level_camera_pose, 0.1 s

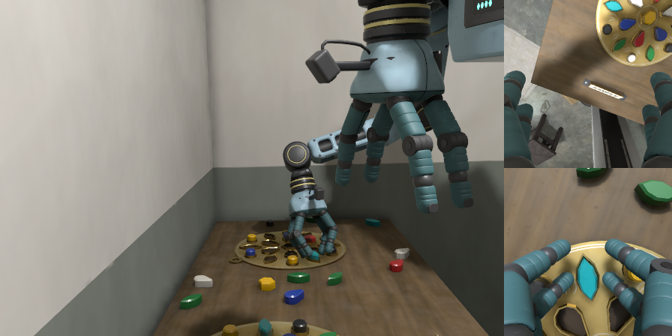R 132 341 952, 13 90 -41, -95 0 -30, 31, tips 19 -24 131, 19 24 131, -19 23 131, -19 -23 131. L 137 85 421, 0 100 0, -33 0 94, 112, tips 19 66 131, 19 -66 131, -19 -66 131, -19 66 131. Base. Camera 374, -1 15 99, 100 4 0
R533585488513590459405500470031t500500500i500500500m500500500r500500500 L534521355500600500467500594112t500500500i500500500m500500500r500500500 B500500500

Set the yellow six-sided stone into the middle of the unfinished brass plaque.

R533582488512590459404500470031m500501500
